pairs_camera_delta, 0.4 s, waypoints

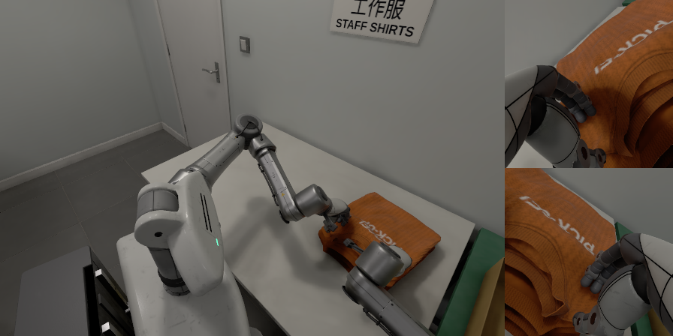R 394 310 740, 11 74 67, 85 -42 33, 34, tips 14 25 134, 25 76 135, 7 76 135, -12 76 131. L 297 207 878, 11 74 67, -85 42 -33, 44, tips 14 -20 134, 25 -81 135, 7 -81 135, -11 -81 131. Base. Camera 792, -2 -78 -63

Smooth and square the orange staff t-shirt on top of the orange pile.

R: position x=+0 y=+16 z=+13 grip=+1 thumb thumb_x=+0 thumb_y=+0 thumb_z=+0 index index_x=+0 index_y=+0 index_z=+0 middle middle_x=+0 middle_y=+0 middle_z=+0 ring ring_x=+0 ring_y=+0 ring_z=+0 | L: position x=+1 y=+14 z=+11 grip=+1 thumb thumb_x=+0 thumb_y=+0 thumb_z=+0 index index_x=+0 index_y=+0 index_z=+0 middle middle_x=+0 middle_y=+0 middle_z=+0 ring ring_x=+0 ring_y=+1 ring_z=+0 | base forward=+0 left=+0 turn_left=+0.0
